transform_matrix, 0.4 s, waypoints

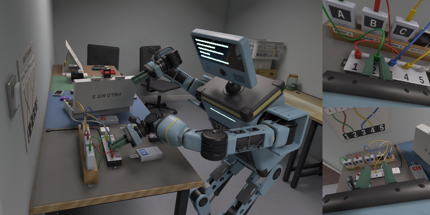R 535 -234 320, 85 -15 -50, -17 -99 1, 30. L 675 -125 56, 86 -15 -49, -17 -98 1, 15. Base. Camera 1036 801 630, -50 -79 -35, -86 50 9
right matrix: 0.492 -0.170 0.854 0.535 -0.077 -0.985 -0.151 -0.234 0.867 0.008 -0.498 0.320; gripper: 0.030
left matrix: 0.485 -0.172 0.858 0.675 -0.077 -0.985 -0.155 -0.125 0.871 0.009 -0.490 0.056; gripper: 0.015
base: 0.000 0.000 0.000

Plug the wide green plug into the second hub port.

right matrix: 0.493 -0.170 0.853 0.536 -0.078 -0.985 -0.151 -0.234 0.867 0.008 -0.499 0.320
left matrix: 0.498 -0.171 0.850 0.675 -0.076 -0.985 -0.153 -0.126 0.864 0.011 -0.503 0.041; gripper: 0.000
